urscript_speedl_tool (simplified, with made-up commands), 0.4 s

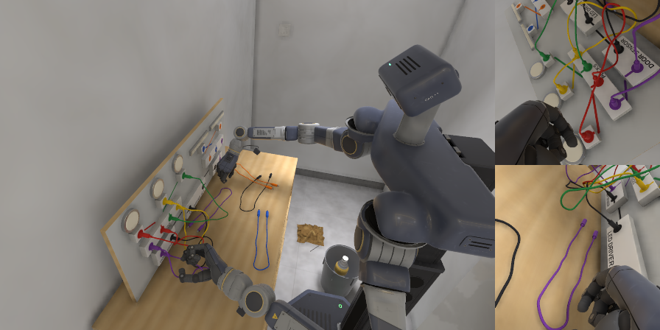R -78 823 989, -12 99 7, -49 0 -87, 10, tips 17 29 106, 18 66 108, 7 43 74, -10 40 66, -21 39 60. L -170 642 415, -100 3 -5, 5 -1 -100, 11, tips 17 -29 107, 18 -66 108, 6 -43 75, -10 -40 67, -21 -39 60. Base. Camera 878, 1 59 80, 100 -2 0

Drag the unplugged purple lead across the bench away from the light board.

right: speedl(in_tool([0.006, -0.002, 0.031, 0.00, 0.00, 0.00]), a=5)
right: rq_move(226)
right: set_thumb([0.000, 0.000, 0.000])
right: set_index([0.000, 0.000, 0.000])
right: set_middle([0.000, 0.000, 0.000])
right: set_ring([0.000, 0.000, 0.000])
right: set_little([0.000, 0.000, 0.000])
left: speedl(in_tool([0.000, 0.000, 0.000, 0.00, 0.00, 0.00]), a=5)
left: rq_move(226)
left: set_thumb([0.000, 0.000, 0.000])
left: set_index([0.000, 0.000, 0.000])
left: set_middle([0.000, 0.000, 0.000])
left: set_ring([0.000, 0.000, 0.000])
left: set_little([0.000, 0.000, 0.000])
set_base([0.000, 0.000, 0.000])
